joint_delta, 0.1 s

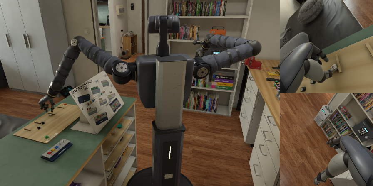R joints 11 107 1 118 92 -59 32, 461 -401 289, 0 0 -100, 100 0 0, 96, tips 15 -12 123, 21 106 124, 4 106 125, -13 107 122, -28 104 102. L joints -50 137 -51 94 144 12 58, 295 733 54, -1 0 -100, -27 -96 0, 12, tips 15 -28 124, 16 -66 125, 7 -43 74, -10 -40 66, -21 -39 59. Torso joints 667. Base. Camera -983 264 714, 90 -12 -41, -14 -99 -2

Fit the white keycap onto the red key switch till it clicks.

R502499498500500499499500 L474495513491511512501499t500500500i500501500m500500500r500500500l500500500 B500500500
